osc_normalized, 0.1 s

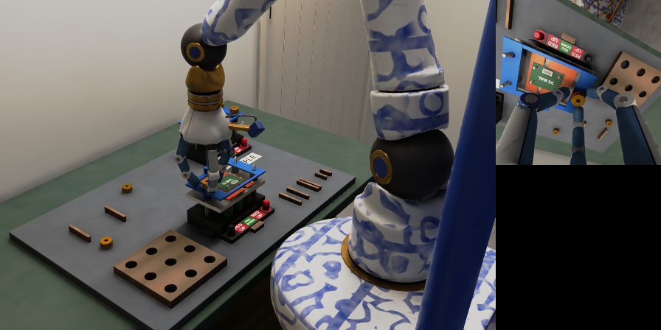R 414 31 124, 0 0 -100, 11 99 0, 30, tips 0 -23 147, 20 11 147, -20 11 147. Base. Camera -161 666 630, 53 -70 -48, -79 -61 2

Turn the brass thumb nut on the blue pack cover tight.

[0.000, 0.000, 0.000, 0.000, 0.000, 0.325, 0.57, 0.000, 0.000, 0.000, 0.000, 0.000, 0.000, 0.000, 0.000, 0.000, 0.000, 0.000, 0.000]
